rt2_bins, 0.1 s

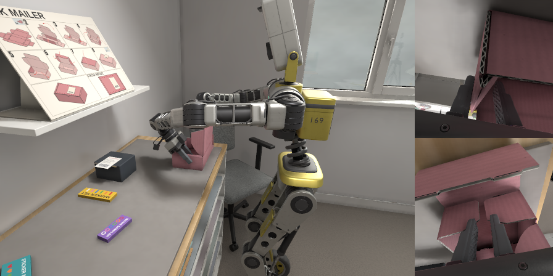R 429 -113 76, 0 44 -90, -100 1 0, 20. L 417 94 59, -64 -3 -76, -1 -100 6, 28. Base. Camera 136 1031 543, 20 -91 -37, -98 -22 1

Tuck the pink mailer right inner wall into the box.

0 128 128 128 128 128 128 200 128 131 126 131 129 128 237 128 128 128
